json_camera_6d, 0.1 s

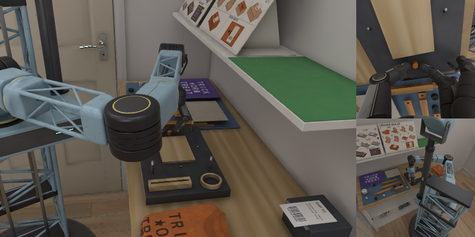R -32 35 1184, -4 89 44, -100 -6 4, 20, tips 0 -24 176, 30 106 170, 0 20 178, -30 106 170. Base. Camera 621, 4 -89 -45
{"arm": {"position": [-0.032, 0.035, 1.184], "rotation": [-0.060, 0.442, -0.895, -0.997, -0.063, 0.036], "gripper": 0.020, "thumb": [0.000, -0.024, 0.176], "index": [0.030, 0.106, 0.170], "middle": [0.000, 0.020, 0.178], "ring": [-0.030, 0.106, 0.170]}, "base": [0.000, 0.000, 0.000]}

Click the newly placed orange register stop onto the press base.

{"arm": {"position": [-0.032, 0.028, 1.180], "rotation": [-0.060, 0.442, -0.895, -0.997, -0.064, 0.036], "gripper": 0.021, "thumb": [0.000, -0.023, 0.176], "index": [0.030, 0.122, 0.160], "middle": [0.000, 0.021, 0.178], "ring": [-0.030, 0.122, 0.160]}, "base": [0.000, 0.000, 0.000]}
